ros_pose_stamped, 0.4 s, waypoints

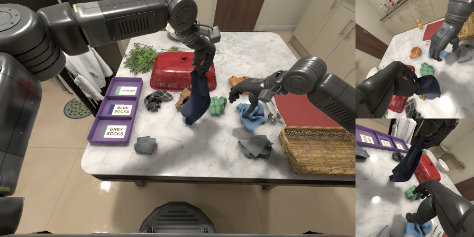R 464 -233 207, 0 0 -100, 82 57 0, 57, tips 15 11 124, 21 82 125, 4 83 125, -13 83 122, -27 85 109. L 528 -80 306, -6 6 -100, -64 76 9, 0, tips 17 -46 122, 20 -60 126, 3 -57 125, -13 -51 122, -28 -54 109. Base. Head 0 52. Camera 79 -3 643, 60 0 -80, 0 -100 0
right_pose: {position: {x: 0.4640, y: -0.2327, z: 0.2068}, orientation: {x: 0.462, y: 0.887, z: 0.000, w: 0.000}}
right_gripper: {position: 0.0565}
right_thumb: {thumb_x: 0.0146, thumb_y: 0.0108, thumb_z: 0.1244}
right_index: {index_x: 0.0213, index_y: 0.0818, index_z: 0.1254}
right_middle: {middle_x: 0.0041, middle_y: 0.0828, middle_z: 0.1252}
right_ring: {ring_x: -0.0125, ring_y: 0.0829, ring_z: 0.1216}
right_little: {little_x: -0.0274, little_y: 0.0846, little_z: 0.1092}
left_pose: {position: {x: 0.5279, y: -0.0795, z: 0.3060}, orientation: {x: 0.342, y: -0.939, z: -0.040, w: 0.020}}
left_gripper: {position: 0.0000}
left_thumb: {thumb_x: 0.0168, thumb_y: -0.0457, thumb_z: 0.1219}
left_index: {index_x: 0.0202, index_y: -0.0597, index_z: 0.1258}
left_middle: {middle_x: 0.0032, middle_y: -0.0567, middle_z: 0.1251}
left_ring: {ring_x: -0.0128, ring_y: -0.0511, ring_z: 0.1216}
left_little: {little_x: -0.0280, little_y: -0.0537, little_z: 0.1094}
base: {forward: 0.0000, left: 0.0000, turn_left: 0.000}
head: {pan: 0.001, tilt: 0.906}

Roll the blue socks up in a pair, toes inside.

right_pose: {position: {x: 0.4637, y: -0.2321, z: 0.2070}, orientation: {x: 0.462, y: 0.887, z: 0.000, w: 0.000}}
right_gripper: {position: 0.0561}
right_thumb: {thumb_x: 0.0146, thumb_y: 0.0109, thumb_z: 0.1244}
right_index: {index_x: 0.0212, index_y: 0.0819, index_z: 0.1254}
right_middle: {middle_x: 0.0041, middle_y: 0.0830, middle_z: 0.1253}
right_ring: {ring_x: -0.0125, ring_y: 0.0830, ring_z: 0.1216}
right_little: {little_x: -0.0278, little_y: 0.0843, little_z: 0.1091}
left_pose: {position: {x: 0.5282, y: -0.0797, z: 0.3068}, orientation: {x: 0.342, y: -0.939, z: -0.039, w: 0.016}}
left_thumb: {thumb_x: 0.0189, thumb_y: -0.0690, thumb_z: 0.1092}
left_index: {index_x: 0.0197, index_y: -0.0403, index_z: 0.1181}
left_middle: {middle_x: 0.0042, middle_y: -0.0481, middle_z: 0.1209}
left_ring: {ring_x: -0.0128, ring_y: -0.0518, ring_z: 0.1216}
left_little: {little_x: -0.0279, little_y: -0.0537, little_z: 0.1094}
base: {forward: -0.0002, left: 0.0002, turn_left: 0.000}
head: {pan: -0.001, tilt: 0.904}
